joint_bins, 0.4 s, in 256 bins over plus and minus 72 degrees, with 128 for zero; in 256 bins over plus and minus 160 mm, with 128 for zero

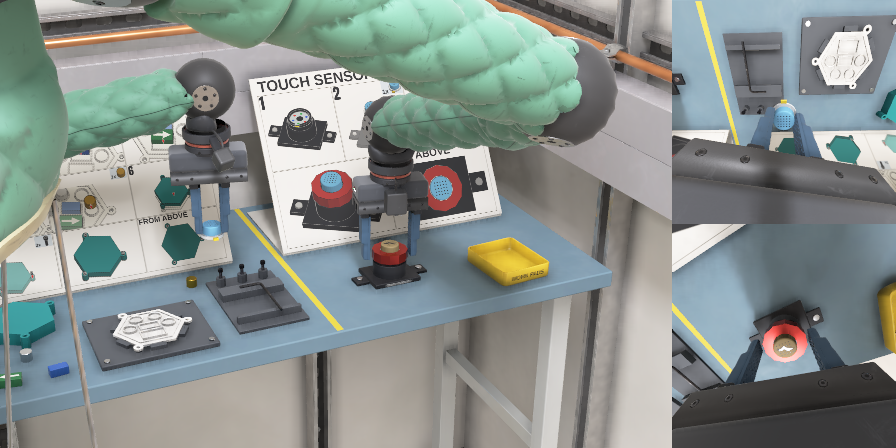R joints 59 41 -86 80 69 -69 -167, 817 -283 50, 0 0 -100, 50 -87 0, 64. L joints 37 18 -60 100 41 -102 90, 656 -53 132, 0 0 -100, -46 89 0, 27. Torso joints 945. Base. Camera -679 -692 798, 86 29 -41, 31 -95 -1

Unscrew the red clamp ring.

122 127 138 128 122 123 206 149 128 128 128 128 128 128 128 51 128 128 128 128
